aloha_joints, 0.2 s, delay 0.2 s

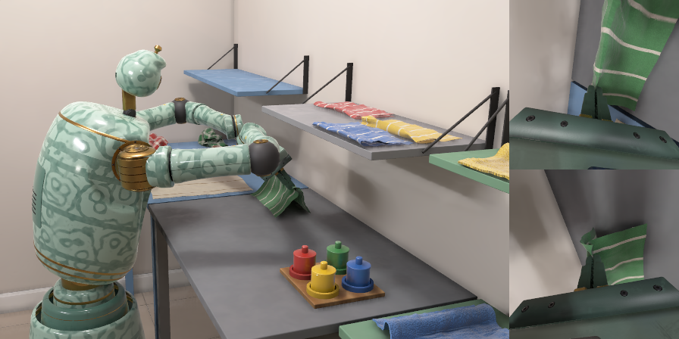R joints 115 25 -93 104 -155 100 146, 646 -77 875, 62 -3 -78, -78 7 -62, 2. L joints 117 31 -97 105 83 -87 13, 657 94 877, 63 -6 -77, -77 5 -64, 2. Torso joints 144. Base. Camera -147 -1678 1408, 37 89 -26, 92 -38 1
[2.050, 0.533, -1.689, 1.837, 1.455, -1.520, 0.224, 0.02, 2.003, 0.435, -1.627, 1.813, -2.698, 1.750, 2.544, 0.02, 0.144, 0.000, 0.000, 0.000]

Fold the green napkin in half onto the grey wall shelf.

[2.141, 0.568, -1.717, 2.039, 1.423, -1.621, 0.442, 0.00, 2.088, 0.465, -1.646, 2.000, -2.783, 1.849, 2.620, 0.00, 0.143, 0.000, 0.000, 0.000]
